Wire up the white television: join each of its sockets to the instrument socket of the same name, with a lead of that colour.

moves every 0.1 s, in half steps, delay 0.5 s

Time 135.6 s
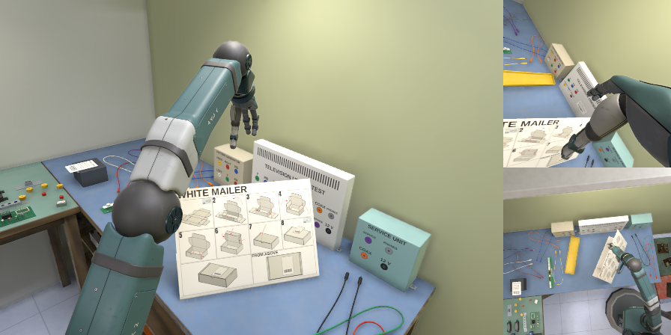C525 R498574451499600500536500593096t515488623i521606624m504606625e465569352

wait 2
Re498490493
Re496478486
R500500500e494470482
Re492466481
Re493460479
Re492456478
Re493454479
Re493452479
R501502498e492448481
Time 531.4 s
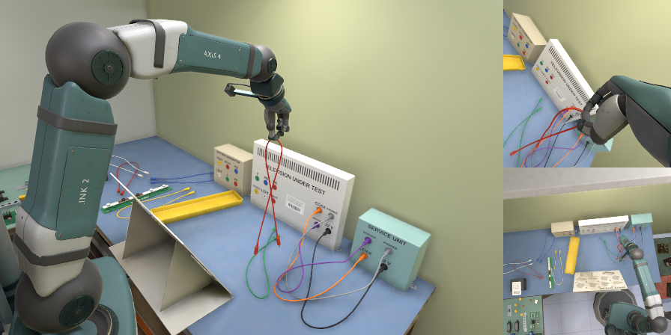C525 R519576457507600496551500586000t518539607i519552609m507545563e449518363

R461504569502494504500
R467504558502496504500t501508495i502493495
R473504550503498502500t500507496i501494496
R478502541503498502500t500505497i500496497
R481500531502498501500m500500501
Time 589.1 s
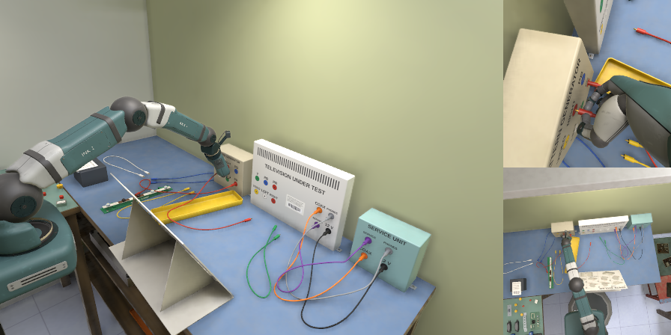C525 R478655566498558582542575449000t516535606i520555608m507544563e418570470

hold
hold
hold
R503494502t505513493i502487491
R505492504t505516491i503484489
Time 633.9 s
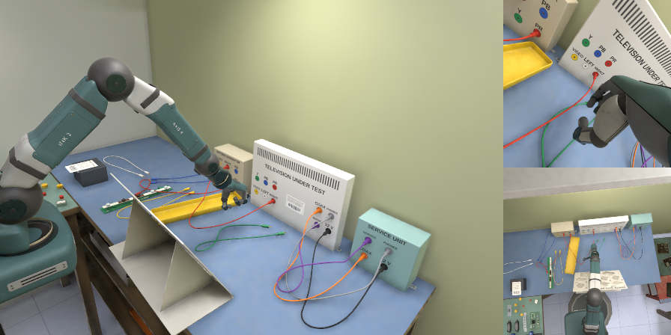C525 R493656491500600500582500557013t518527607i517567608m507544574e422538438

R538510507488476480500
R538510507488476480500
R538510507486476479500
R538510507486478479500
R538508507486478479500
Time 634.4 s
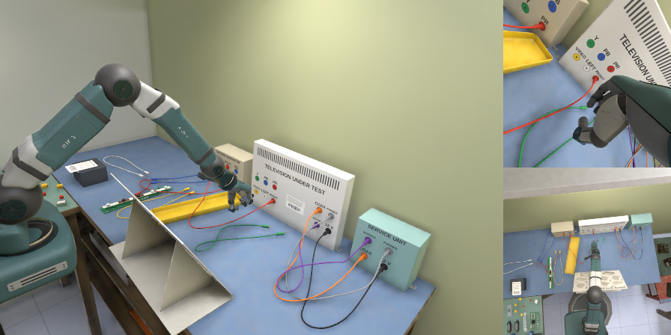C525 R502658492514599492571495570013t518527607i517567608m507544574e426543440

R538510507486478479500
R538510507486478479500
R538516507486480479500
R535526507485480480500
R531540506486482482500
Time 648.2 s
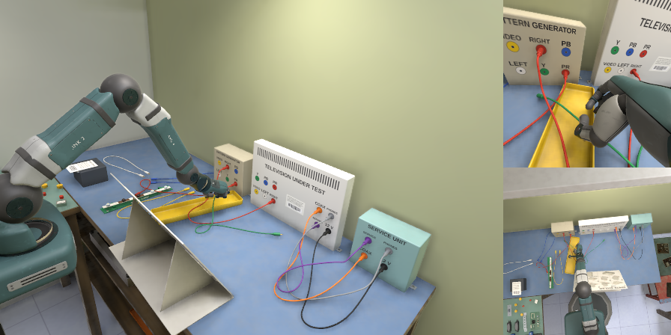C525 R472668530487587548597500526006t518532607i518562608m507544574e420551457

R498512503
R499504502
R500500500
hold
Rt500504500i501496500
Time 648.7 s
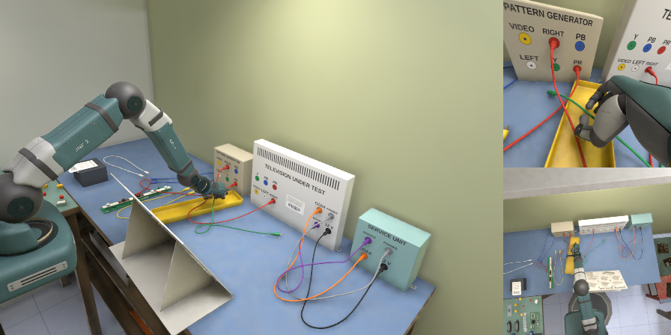C525 R470674535485587548596500529006t518532607i518562608m507544574e420557461

Rt500505500i501495500
Ri501495500
Ri500495500
Ri500495500
Rt499501500i500495499
Rt500503500i501494499
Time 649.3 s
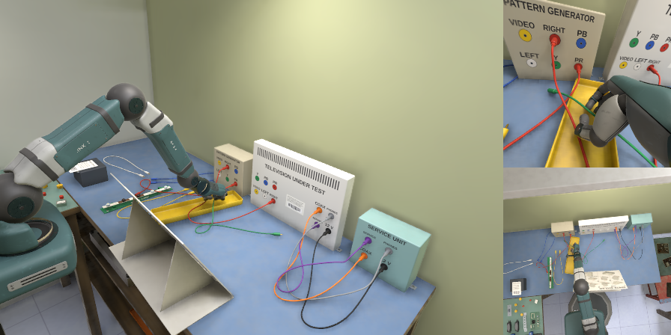C525 R470674535485587548596500529002t518535607i519559608m507544574e420557461

Ri501495498
Rt500505500i501495498
Rt500502498i500497497
Rt500505497i501494496m500500498
Rt501508495i502491494m500500497
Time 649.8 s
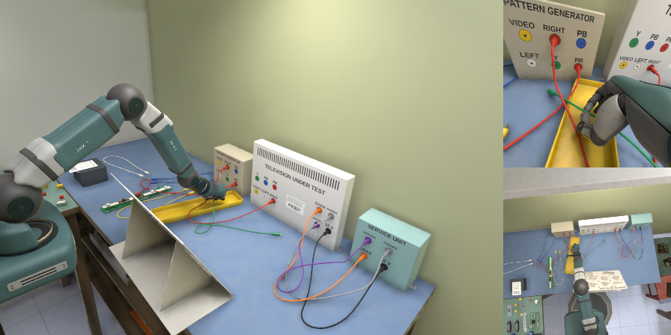C525 R470674535485587548596500529000t518537607i519553609m507544574e420557461

Rm500500497
Rm500500497
Rm500500497
Rm500500497
Rm500500497
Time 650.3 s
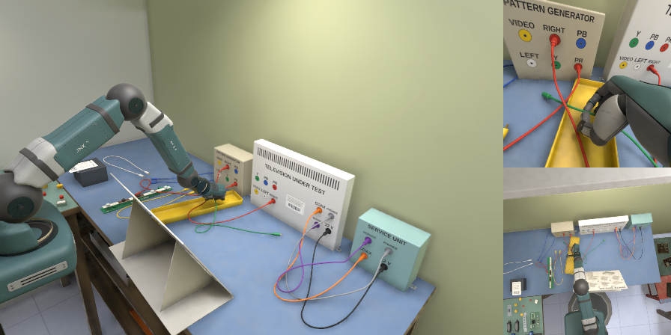C525 R470674535485587548596500529000t518538607i519552608m507544572e420557461

Rm500500497
Rm500500497
R503488492m500500497
R507472485500502500500
R507460478500504500500m500501498
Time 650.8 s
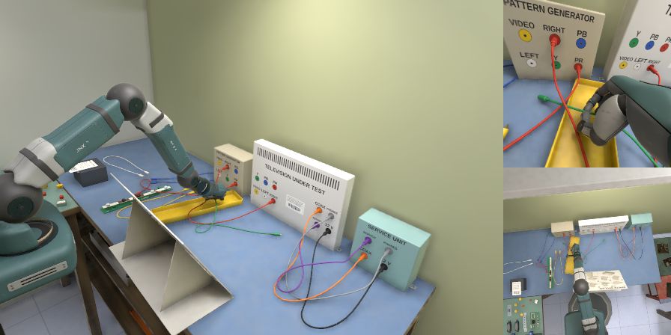C525 R470674535485587548596500529000t518538606i519552608m507544567e420557461

R507456475500504500500
R511452473500504500500
R515448468500506500500
R514446463500506500500
R517444460500506500500
R519444459500508500500
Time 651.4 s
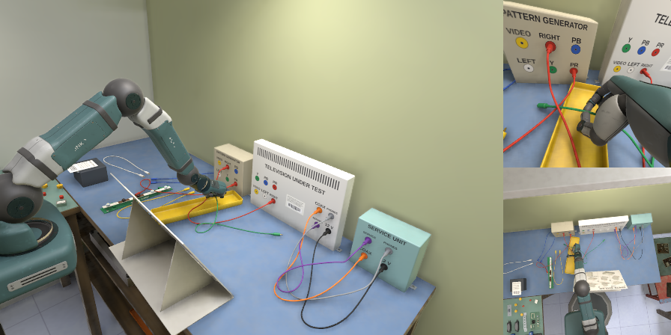C525 R472668532487587548596500527000t518538606i519552608m507545563e419551457

R522446456500510500500
R531458448502512501500
R544472441503516500500
R558484433504520501500
R564490428506524502500
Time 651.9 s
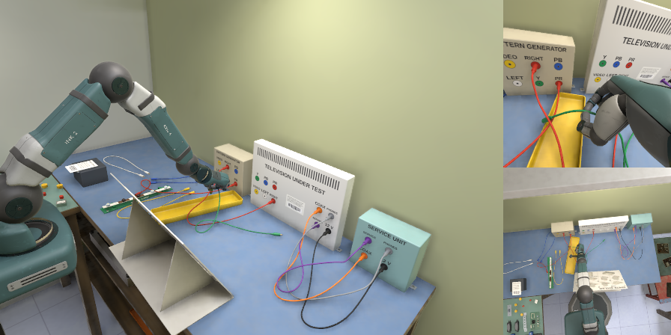C525 R476653522490587549598499521000t518538606i519552608m507545563e416539447

R567494425507524501500
R569494422506524499500
R569496425506522499500
R566500430506522499500
R562506434506520499500
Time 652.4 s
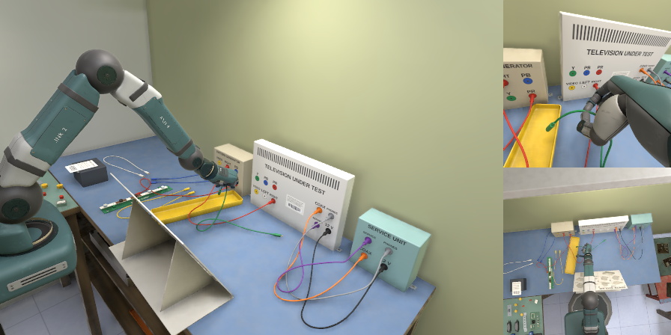C525 R487645507497585553600500506000t518538606i519552608m507545563e417534438

R561512439504518498500
R560514440505518497500
R560514440505518497500
R557514441504518498500
R559514442504516498500
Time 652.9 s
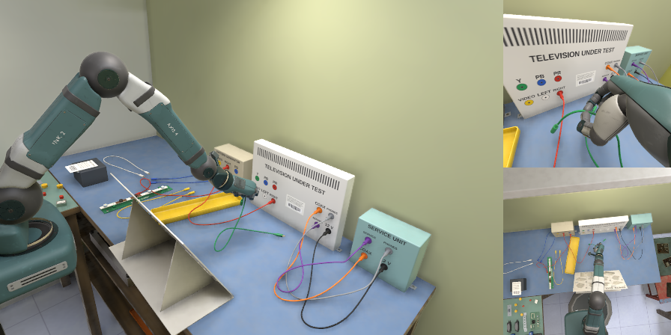C525 R506644488508581557599500485000t518538606i519552608m507545563e423536431

R555512447504516498500
R546510452504514498500
R528506468
R511502486
hold
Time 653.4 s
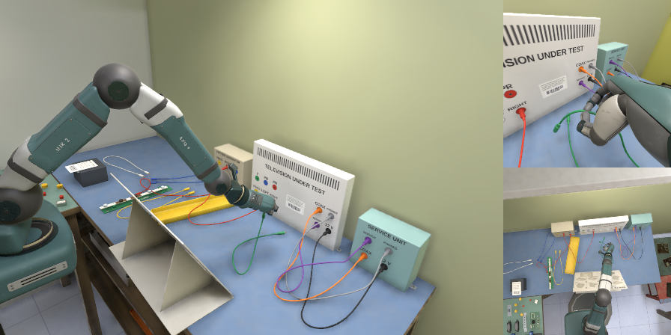C525 R522647472519578559595500469000t518538606i519552608m507545563e432542426

hold
R500500500
hold
hold
hold
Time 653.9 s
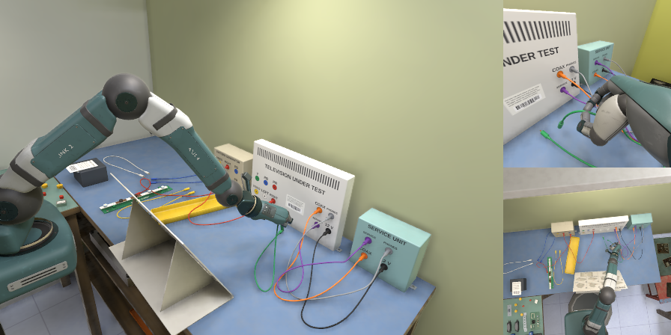C525 R530649464524577559592500462000t518538606i519552608m507545563e435544424

hold
hold
R503514490497500500500
R506532477493500502500
R508542471492500504500
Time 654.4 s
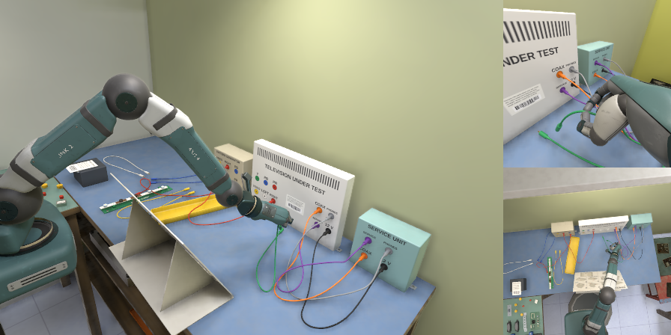C525 R530649464524577559592500462000t518538606i519552608m507545563e435544424

R508544468489498504500
R506546467488496506500
R505544468486496504500
R501542473486494504500
R497538478486492504500
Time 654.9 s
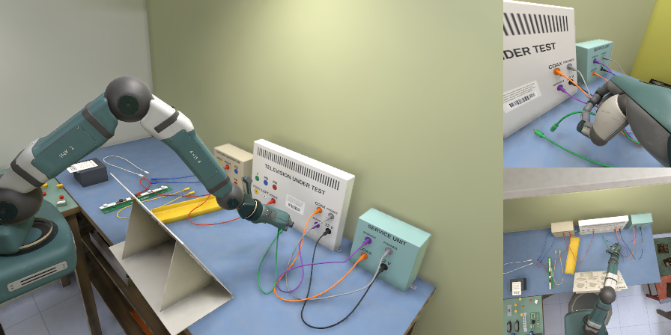C525 R531654461523579557593500462000t518538606i519552608m507545563e438547423

R495534481486490504500
R492534481485490503500
R494534482485488503500
R494532482486490504500
R492530484488490506500
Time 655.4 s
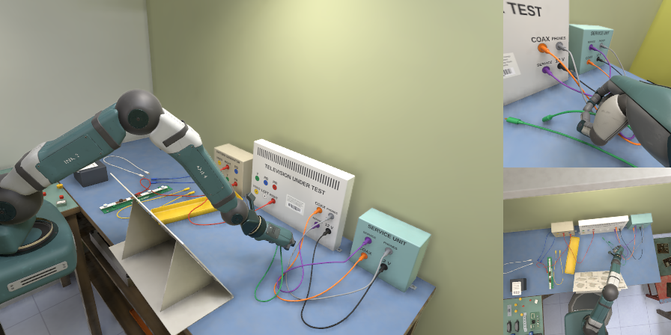C525 R532666453517586548594500466000t518538606i519552608m507545563e443553421

R494524488489492504500
R496514492
R500506497497498500500
hold
hold
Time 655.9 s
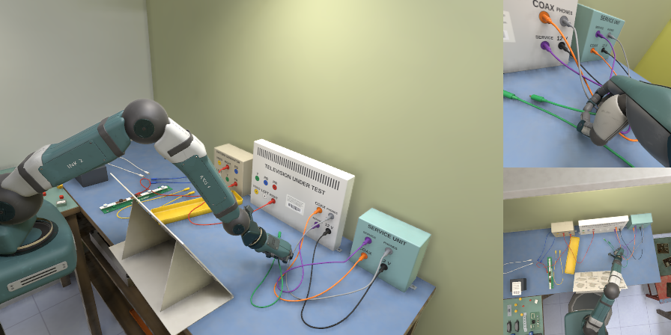C525 R530676448510592537597500476000t518538606i519552608m507545563e446558420

R500498500
hold
hold
hold
hold
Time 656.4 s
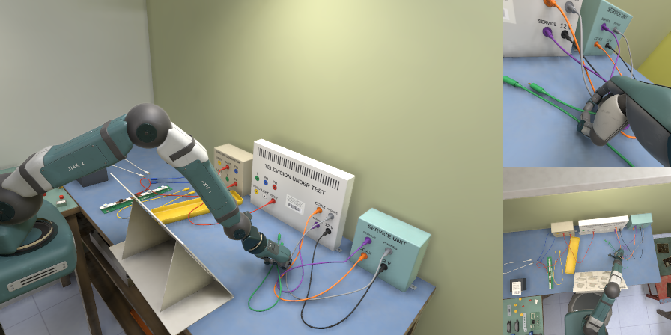C525 R529679446507594533598500479000t518538606i519552608m507545563e446559420

hold
Rt501504498i501497497m500499503
Rt500497500i499506499m500498507
Rt500493501i499511499m499500508
Rt500492502i499511500m499501507
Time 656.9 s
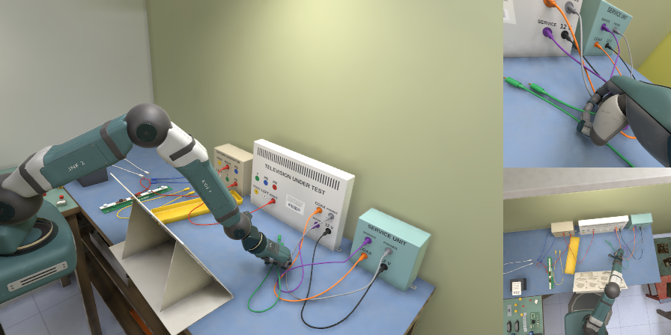C525 R529678446507594533598500479000t518538606i519552608m507545563e446559420

Rt500494501m500500502
Rt500498499m500500502
Rt500500499i499500500m500500502
Rm500500503
Ri500499500
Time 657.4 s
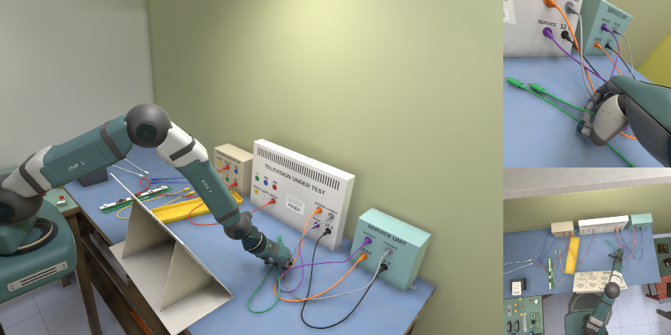C525 R529678446507594533598500479003t518534607i518559607m506544570e446559420

R500498500
R500490503497498500500
R499482507494494501500
R497474510492490501500
R494470511489486501500
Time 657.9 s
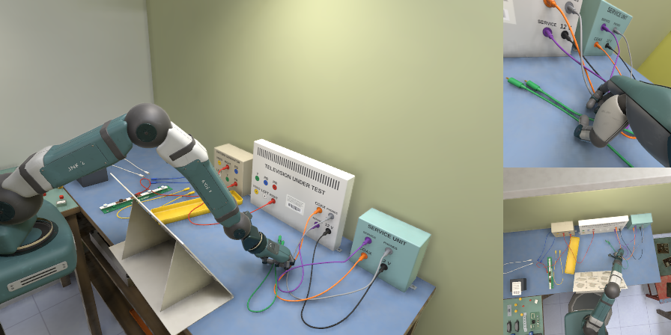C525 R529678446507594533598500479008t518531606i518564608m506544574e446559420

R490466510486482502500
R485466509484480500500
R485466509486480502500
R488472509489484501500
R495486506494490501500
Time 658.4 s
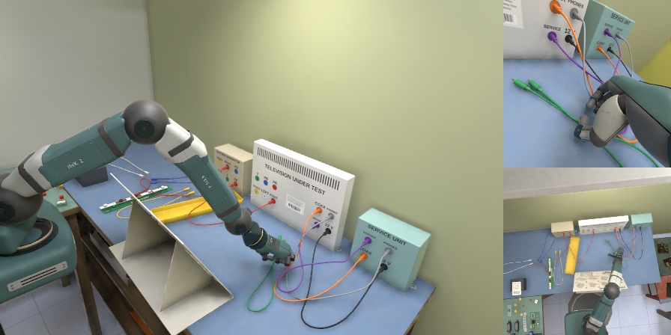C525 R529674448505595530599500485008t518531606i518563608m506544574e444555421

R498496503
hold
R500500500500500500500
R500494497t500501500
R494472482500502500500t500504499i500497499m500500499
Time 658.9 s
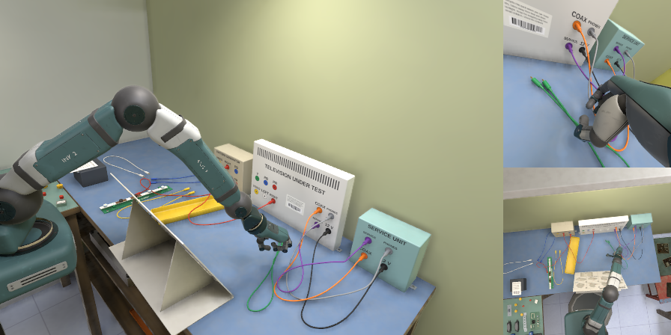C525 R525666449500598518600499502008t518531606i518563608m506544574e440549421

R487448464500506500500t500502500i500499500m500500499
R481438447500510500500t500504498i500496498m500500498
R477440436500512500500t500500501i500500501m500500501
R476452433499512502500t500502499i500496499m500500499
R480472438499510502500t500498501i500500501m500500501
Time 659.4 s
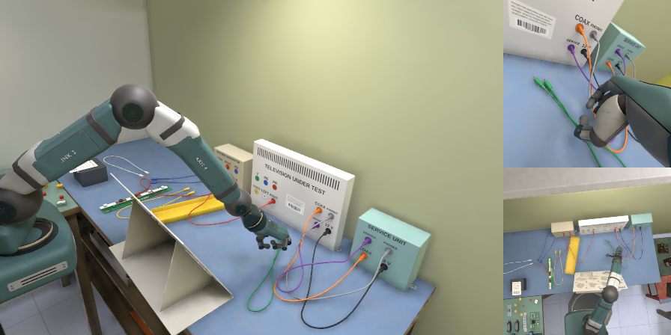C525 R525663448500598517600500502007t518532606i518563608m506544574e438547420

R485514455499508502500t500502499i500496499m500500499
R491554470t500499501i500501501m500500501
R496582482500502500500
R497592488500502500500
R496586492
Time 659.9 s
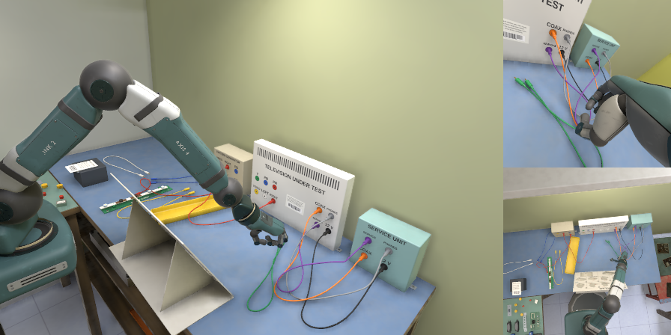C525 R519650432502598518600499492002t518534606i518559607m506544573e429535412

R498570493
R500540497
hold
hold
R498500499
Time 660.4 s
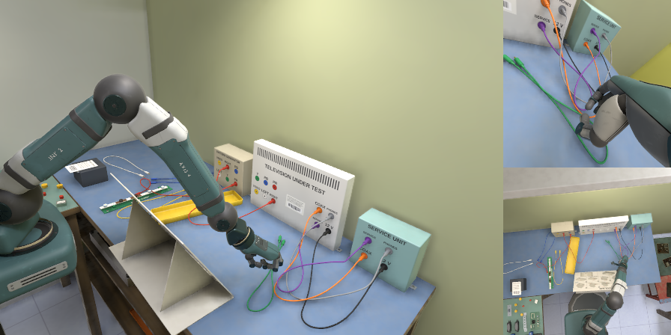C525 R517670427502598517599500489003t518534607i518560608m506544574e438545412

R500502503
R504508514500498500500
R507516526500496500500
R507522526500496500500
R507522521
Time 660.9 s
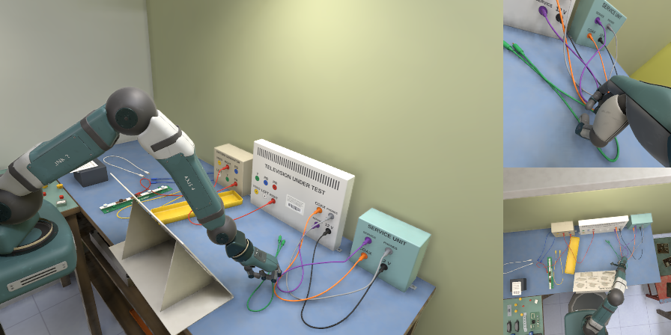C525 R517675427502599517599500489003t518534607i518560608m506544574e441549412

R501522511500498500500
R501516506
R500508500
R500502500
hold
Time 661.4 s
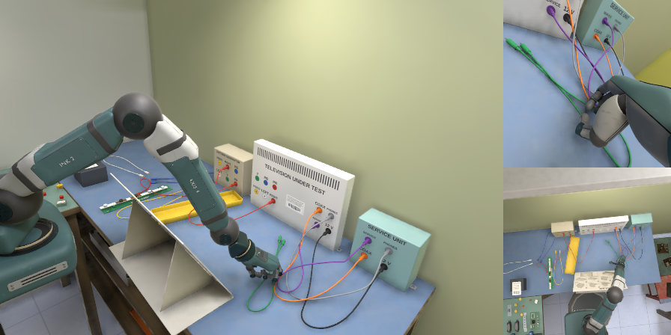C525 R519679432501598518600500492003t518534607i518560608m506544574e444553415

hold
Rt500505500i500495500
hold
Ri501495500
Ri501495500
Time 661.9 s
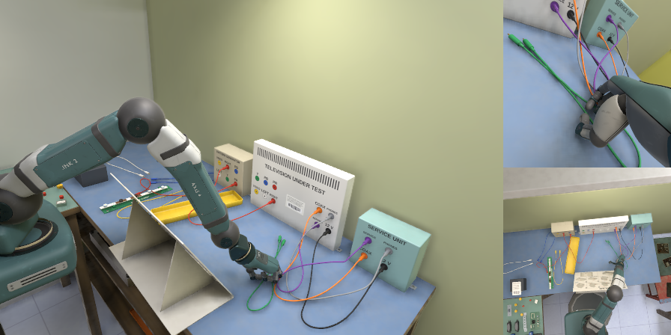C525 R519681433501598517600500493003t518534607i518560608m506544574e445554415

Ri501495500
Rt500501500i501495499
Rt500497500i501495499
Ri500495498
Rt500502499i500498499
Rt500506498i500497498m500500498
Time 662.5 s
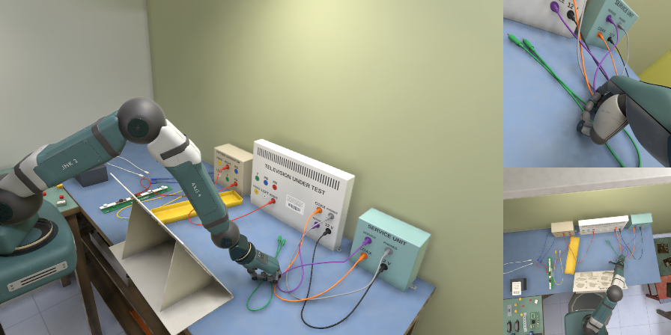C525 R519681433501598517600500492000t518539607i519555608m506544574e445554415

Rt501509496i501495496m500500497
Rt501509496i501494496m500500497
Rm500500497
Rm500500497
Rm500500497
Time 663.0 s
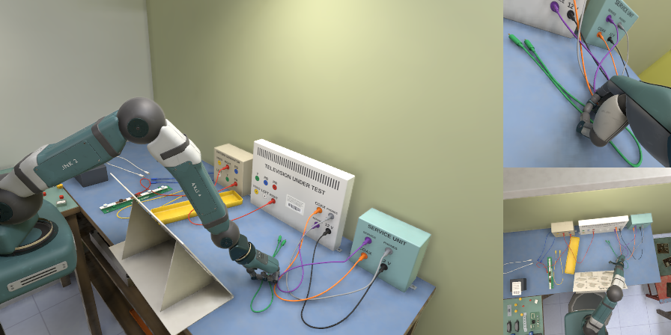C525 R519681433501598517600500493000t518537606i519550608m506544574e445554415

Rm500500497
Rm500500497
Rm500500497
R499498502m500500497
R493482512500498500500
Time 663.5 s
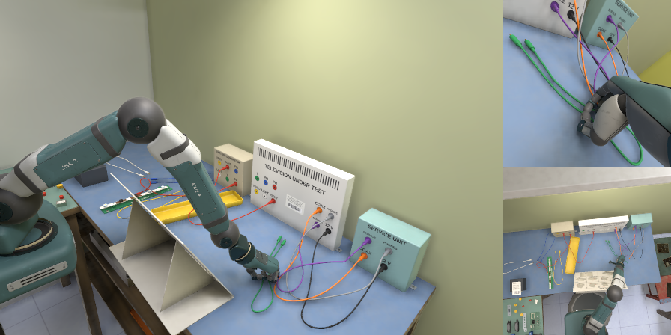C525 R519681433501598517600500493000t517538607i519551608m507544569e445554415

R487466523500496500500m500501498
R482454529500494500500
R480448532500492500500
R481442536500492500500
R485440539502494501500
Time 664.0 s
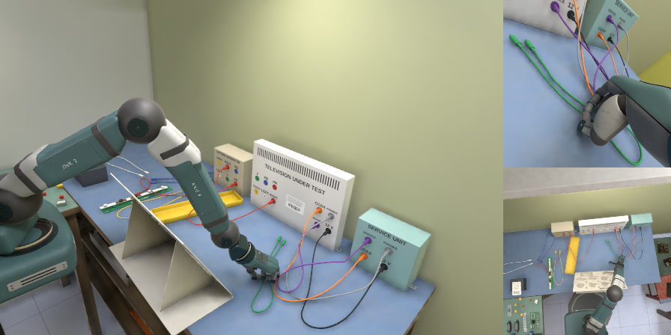C525 R518681433501598517600500493000t517538607i519551608m507544564e444553416

R492438539502496501500
R498434542503496500500
R502430542503496500500
R504432544504498501500
R507438543504498501500
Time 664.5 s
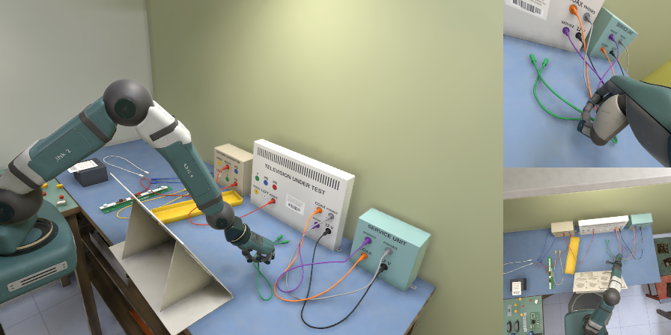C525 R514667441501598518600500499000t517538607i519551608m507545563e435542418

R510444546504498501500
R514452547507500501500
R511462547507500501500
R504474544507500501500
R495484542507500501500
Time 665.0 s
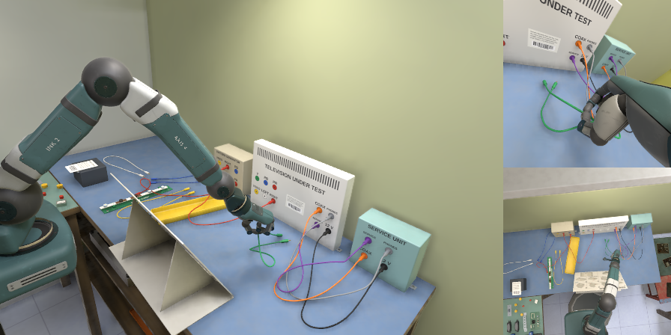C525 R514649452500598521600500502000t517538607i519551608m507545563e426534420

R481496541507500501500
R470506538508500499500
R466516534506498499500
R465522531506496499500
R462530531504496501500
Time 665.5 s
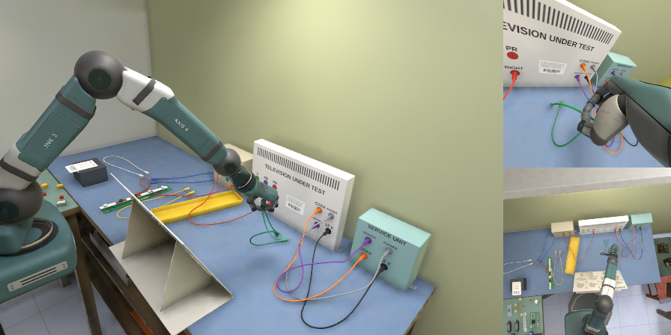C525 R516638465499597526600500502000t517538607i519551608m507545563e423533423

R461536527504496501500
R459540526504496501500
R459544526504496501500
R459546526503494500500
R460546525503494500500
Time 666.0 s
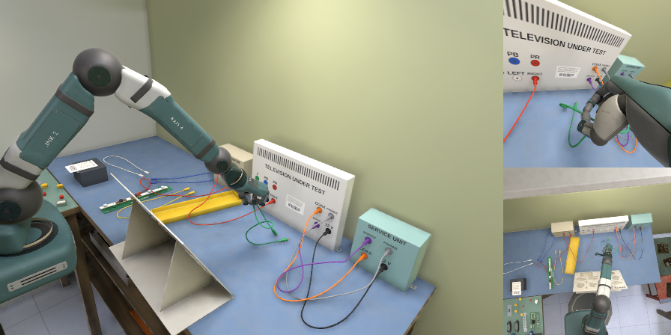C525 R508642474499595531600499504000t517538607i519551608m507545563e421533427

R460546525502494501500
R460548525500492500500
R461550523500492500500
R463550521500492500500
R465548521500492500500
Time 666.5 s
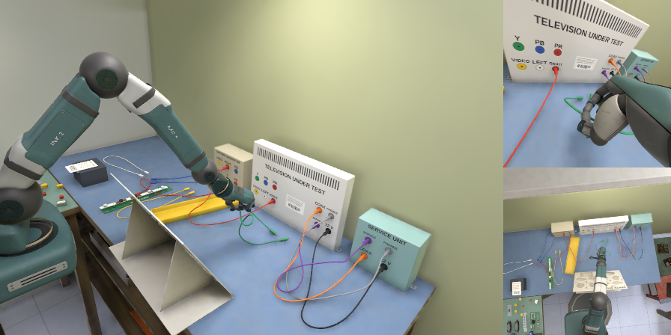C525 R497653481498594534600500508000t517538607i519551608m507545563e423536432

R471542520500494500500
R476540517500496500500
R479538514500496500500
R482532514500496500500
R486526512500496500500
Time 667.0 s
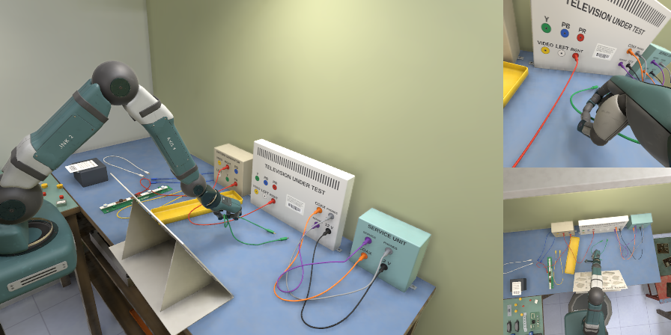C525 R486667487495594534599500515000t517538607i519551608m507545563e426542439

R491516505
hold
hold
hold
hold
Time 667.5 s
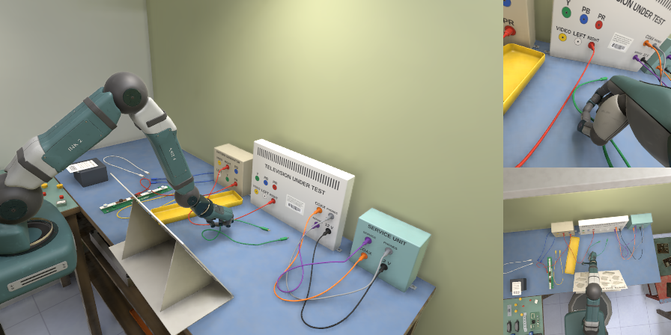C525 R480677491493594534598500519000t517538607i519551608m507545563e428548444

hold
hold
hold
hold
hold
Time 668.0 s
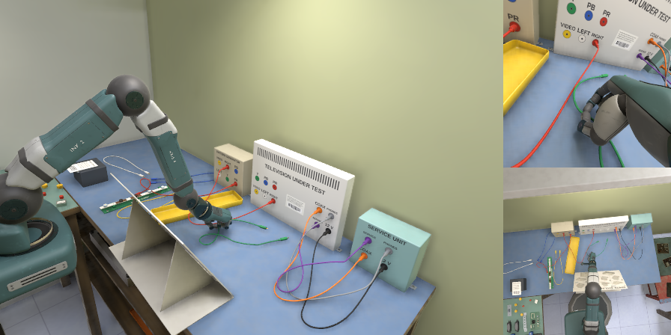C525 R480678491493594534598500520000t517538607i519551608m507545563e428549445

hold
hold
R501500493497498500500
R501502483494496498500
R501504476491494498500
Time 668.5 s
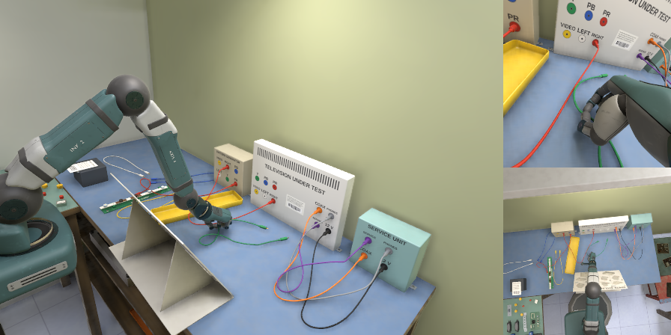C525 R480678491493594534598500520000t517538607i519551608m507545563e428549445

R504504472490492497500
R504502475490492497500
R502502478491494498500
R501502486
R501500496
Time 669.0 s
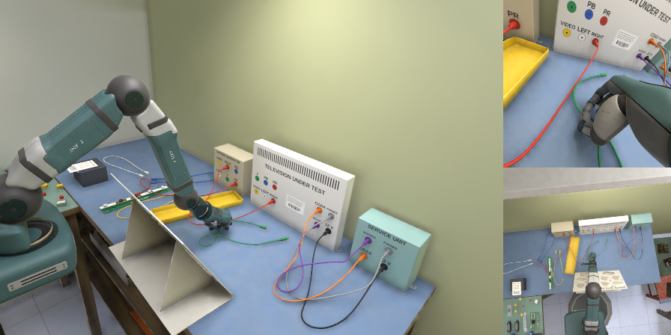C525 R480679489493595531598500522000t517538607i519551608m507545563e429548443

hold
hold
hold
hold
Rt501507496i501495496
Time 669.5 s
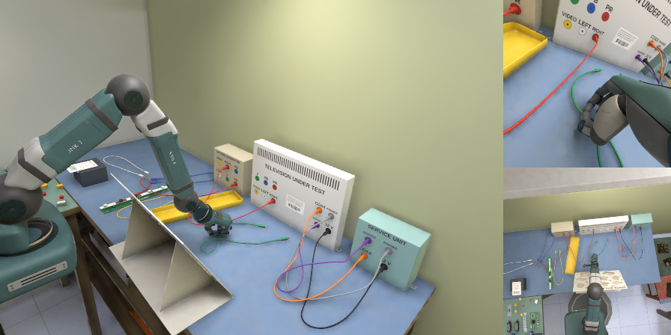C525 R480679483494597524596500527000t517538607i519551608m507545563e429547441

Rt501500499i500503498m500499505
Rt500492499i499512499m500499509
Rt500489501i498514500m500499506
Rt499489502
Rt500495500m499500504
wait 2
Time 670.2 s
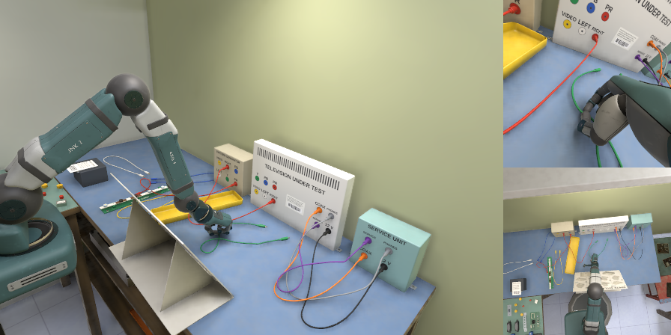C525 R480679483494597524596500527000t518539606i519553607m507544566e429547441

Rm500500501
hold
hold
hold
R504498498497498500500
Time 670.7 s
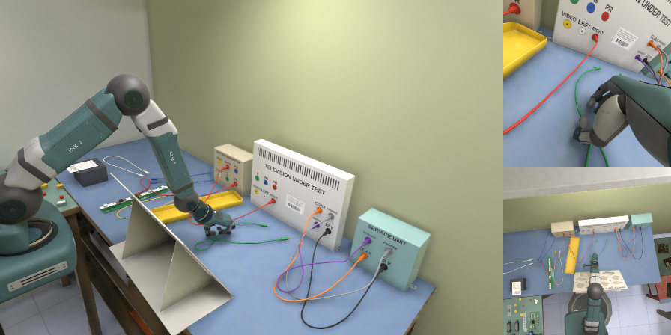C525 R480679483494597524596500527012t517528606i517566608m506543574e429547442

R512494497496496499500
R521486499492492497500
R524476501490488497500
R523466503488484496500
R523458503487482494500
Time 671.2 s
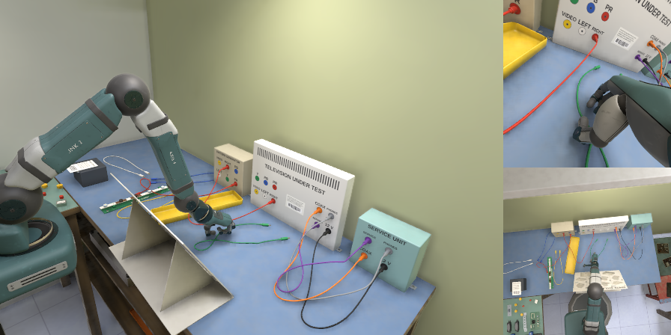C525 R480679483494597523596500527012t518528606i517566608m506543574e429547441

R525458504485480493500
R526462505485476490500
R528466504483474489500
R529470502481474488500
R532472502483472486500
